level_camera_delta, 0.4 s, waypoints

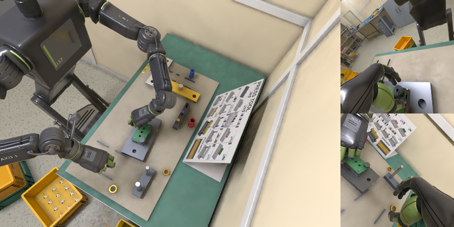R -205 807 210, -1 100 0, 98 1 -21, 37, tips 15 20 125, 24 73 126, 6 72 125, -10 40 66, -21 39 60. L -75 886 418, 1 100 1, 98 -1 19, 37, tips 15 -21 124, 24 -73 125, 6 -73 125, -10 -41 65, -21 -40 59. Base. Camera 972, 6 88 46, 100 -7 0

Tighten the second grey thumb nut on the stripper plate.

R500499501500500500500t500499500i500501500m500500500r500500500l500500500 L500499500499415500501t500501500i500500500m500500500r500501501l500501501
